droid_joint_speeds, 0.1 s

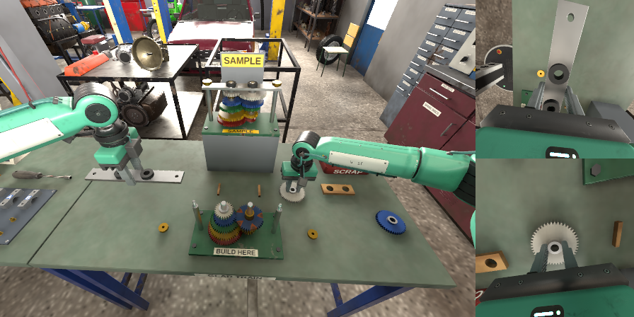R joints 80 45 -95 100 -100 79 -119, 583 -225 26, 0 0 -100, 7 100 0, 28. L joints 90 58 -82 118 94 -97 -34, 505 269 208, 0 0 -100, 100 -7 0, 39. Torso joints 656. Base. Camera 139 -2 602, 73 -2 -68, -3 -100 0

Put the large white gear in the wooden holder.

[-0.02, 0.00, -0.01, 0.00, -0.01, -0.01, 0.00, 0.62, 0.00, 0.00, 0.00, 0.00, 0.00, 0.00, 0.00, 0.73, 0.000, 0.000, 0.000, 0.00]
